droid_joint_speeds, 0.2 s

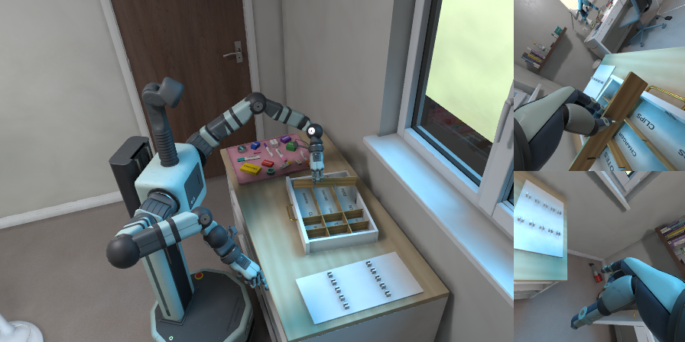R joints 160 64 38 129 72 7 -20, 441 -331 992, 1 0 -100, 97 -25 1, 61, tips 13 -11 103, 12 90 104, 5 37 62, -8 34 55. L joints 128 26 -9 74 -51 -47 -62, 547 270 934, 2 -8 -100, -25 96 -8, 0, tips 13 -32 104, 17 -45 105, 3 -44 105, -10 -43 102. Torso joints 670. Base. Camera 742 -1071 2025, -25 76 -60, 96 25 -9

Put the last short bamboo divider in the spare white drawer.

[0.00, 0.00, 0.00, 0.00, 0.00, 0.00, 0.00, 0.24, 0.000, 0.000, 0.000, 0.000, 0.000, 0.000, 0.000, 0.000, 0.000, 0.000, 0.000, 0.000, -0.32, 0.17, 0.07, -0.28, -0.02, 0.01, -0.07, 1.00, 0.000, 0.000, 0.000, 0.000, 0.000, 0.000, 0.000, 0.000, 0.000, 0.000, 0.000, 0.000, 0.000, 0.000, 0.000, 0.00]
